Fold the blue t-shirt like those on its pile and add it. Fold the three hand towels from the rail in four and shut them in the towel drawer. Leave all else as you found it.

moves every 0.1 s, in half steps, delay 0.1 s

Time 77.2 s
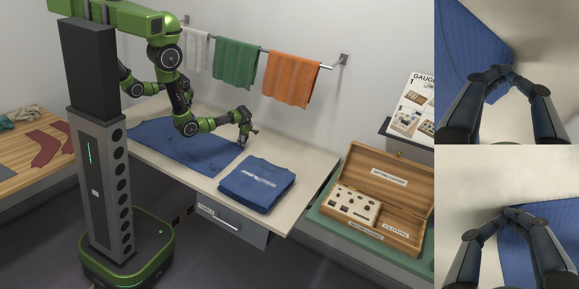C532 R556752661497600495449494414000t500492646i512504647m488505647e476693603 L465746751497600497551504586000t500506645i512500646m488495647e394683680

L487474484501500498500
hold
hold
hold
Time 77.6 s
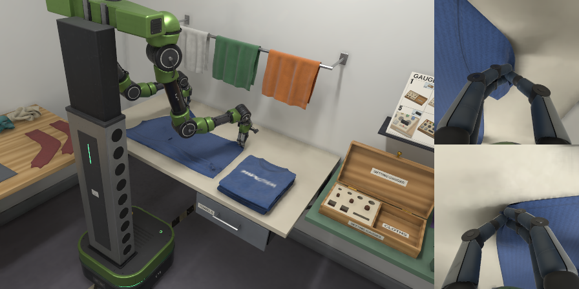C532 R556750661498600496449496414000t500492646i512504647m488505647e474693602 L463742748498600498551503586000t500505645i512500646m488495647e391686676

hold
hold
hold
hold
hold
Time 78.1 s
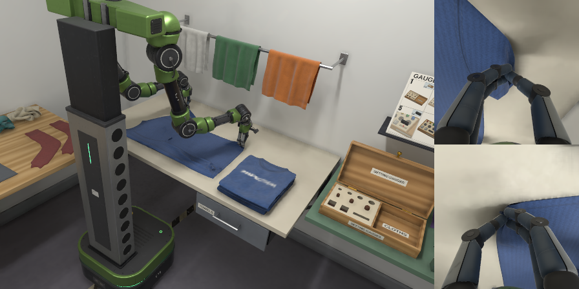C532 R556750661498600496449495414000t500492646i512504647m488505647e474694602 L463742748498600498551503586000t500505645i512500646m488495647e391686676

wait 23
R497496497 L495496496
R494490492504498498500 L486482483501500498500
R489484485505498497500 L475464468504500498500
R484480481507498495500 L468452454507500495500
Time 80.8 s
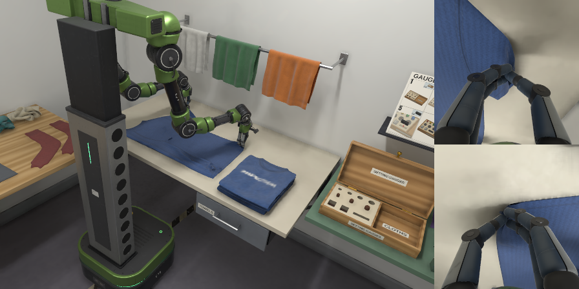C532 R556750661498600496449496414000t500493646i512504647m488505647e474694602 L463741748498600498551503586000t500505645i512500646m488495647e390686675

R484478478508500494500 L462450446508500494500
R483478477508500494500 L460452442508500494500
R483478477508500494500 L459456441508500494500
R483482477508498494500 L457462439510500495500
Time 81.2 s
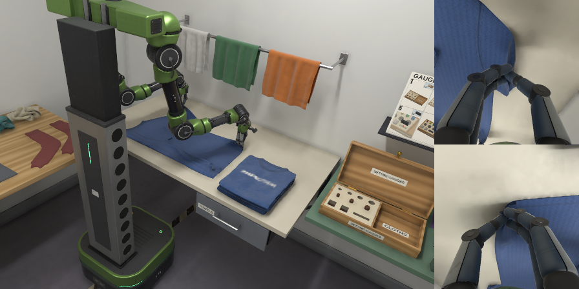C532 R554747658501600501449501414000t500493646i512504647m488505647e469695599 L458734740501600502551497586000t500505645i512500646m488495647e383691668

R484484476511498494500 L456466438510500495500
R482486474511498494500 L455470435510500495500
R482486472511498494500 L454474434509500492500
R481488473512498492500 L454478434509500492500
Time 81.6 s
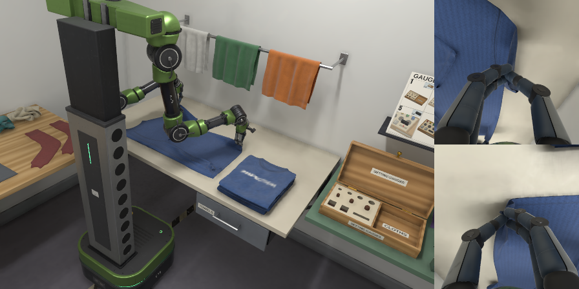C532 R551744654504600506450507414000t500493646i512504647m488505647e464696595 L452728731504600508550491586000t500505645i512500646m488495647e374695659

R481490473512498492500 L452482433509500492500
R481492473511500491500 L452486433511500494500
R481494473509500492500 L452490433511500494500
R481494473511500491500 L452494433511500494500
